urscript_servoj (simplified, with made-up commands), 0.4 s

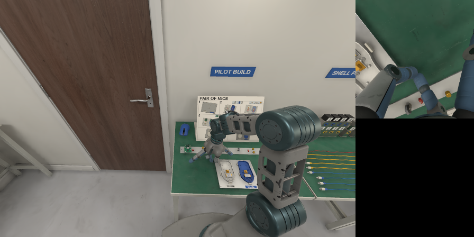R joints 70 -79 15 123 0 42 6, 436 -104 33, 0 0 -100, 100 6 0, 0, tips 0 -6 158, 121 0 141, 0 10 158, -121 0 141. Torso joints 526. Base. Camera 24 151 708, 76 -11 -64, -15 -99 0
servoj([1.2192, -1.3773, 0.2623, 2.1409, -0.0051, 0.7356, 0.1028])
rq_move(255)
set_thumb([0.000, -0.006, 0.158])
set_index([0.121, 0.000, 0.141])
set_middle([0.000, 0.010, 0.158])
set_ring([-0.121, 0.000, 0.141])
set_torso([0.526])
set_base([0.000, 0.000, 0.0000])

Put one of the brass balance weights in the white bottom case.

servoj([1.2192, -1.3745, 0.2817, 2.1474, -0.0048, 0.7093, 0.1013])
rq_move(254)
set_thumb([0.000, -0.004, 0.156])
set_index([0.122, 0.000, 0.140])
set_middle([0.000, 0.007, 0.157])
set_ring([-0.119, 0.000, 0.142])
